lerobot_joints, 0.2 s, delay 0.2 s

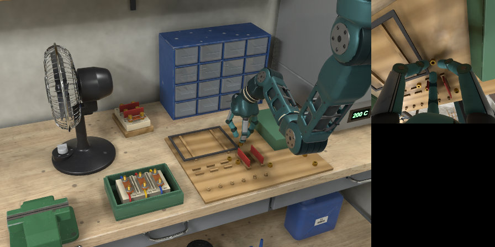R joints 43 16 90 29 -78 135, 437 -258 50, 0 0 -100, -100 -7 0, 23, tips 0 -19 152, 17 10 153, -17 10 152. Torso joints 824. Base. Camera -69 836 833, 48 -70 -53, -82 -57 2
{"j1.pos": 42.6, "j2.pos": 16.2, "j3.pos": 90.1, "j4.pos": 28.6, "j5.pos": -78.1, "j6.pos": 134.5, "grip.pos": 15, "thumb_x.pos": 0.0, "thumb_y.pos": -19.4, "thumb_z.pos": 152.2, "index_x.pos": 17.3, "index_y.pos": 10.0, "index_z.pos": 152.8, "middle_x.pos": -17.0, "middle_y.pos": 9.8, "middle_z.pos": 152.4, "t1.pos": 824.5, "forward.pos": 0.0, "left.pos": 0.0, "turn_left.pos": 0.0}

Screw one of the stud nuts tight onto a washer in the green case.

{"j1.pos": 42.4, "j2.pos": 15.8, "j3.pos": 89.7, "j4.pos": 28.3, "j5.pos": -76.9, "j6.pos": 134.8, "grip.pos": 15, "thumb_x.pos": 0.0, "thumb_y.pos": -19.9, "thumb_z.pos": 152.9, "index_x.pos": 17.3, "index_y.pos": 10.2, "index_z.pos": 152.8, "middle_x.pos": -17.2, "middle_y.pos": 9.8, "middle_z.pos": 152.4, "t1.pos": 824.5, "forward.pos": -0.1, "left.pos": 0.0, "turn_left.pos": 0.0}
